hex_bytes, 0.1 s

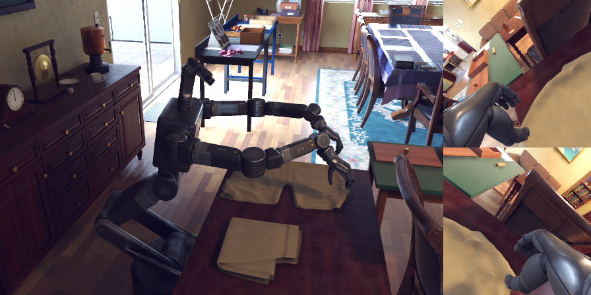R 505 919 1543, 0 100 0, 98 0 -22, 50, tips 15 14 124, 21 79 125, 4 80 126, -12 80 121, -28 82 110. L 531 918 1830, 0 100 0, -97 0 23, 50, tips 15 -14 125, 21 -79 125, 4 -79 125, -12 -80 121, -27 -82 109. Base. Camera 1026, 0 44 90, 100 0 0

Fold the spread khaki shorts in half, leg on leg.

8008008008008008007A18008008008008008008008008008008008008008008008008008008008008007B28008008008008008008008008008008008008008008008597F480B
